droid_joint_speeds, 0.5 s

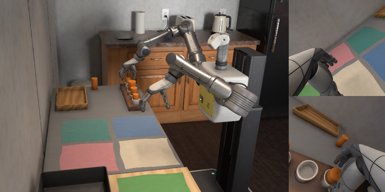R joints 23 125 -43 107 -74 31 -158, 480 -548 90, 1 1 -100, 97 -25 0, 60, tips 12 13 134, 26 89 136, 7 89 135, -11 44 71. L joints 91 89 -57 122 -91 83 -124, 493 259 224, 0 0 -100, -100 0 0, 104, tips 9 10 133, 25 -112 135, 7 -113 135, -11 -113 131. Torso joints 535. Base. Camera 862 1627 853, -21 -90 -38, -98 22 3

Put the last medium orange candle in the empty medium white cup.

[0.03, -0.06, 0.24, -0.18, 0.09, 0.31, -0.08, 0.41, 0.000, 0.000, 0.000, 0.000, 0.000, 0.000, 0.000, 0.000, 0.000, 0.000, 0.000, 0.000, 0.00, 0.00, 0.00, 0.00, 0.00, 0.00, 0.00, 0.00, 0.000, 0.000, 0.000, 0.000, 0.000, 0.000, 0.000, 0.000, 0.000, 0.000, 0.000, 0.000, 0.000, 0.000, 0.000, 0.000]
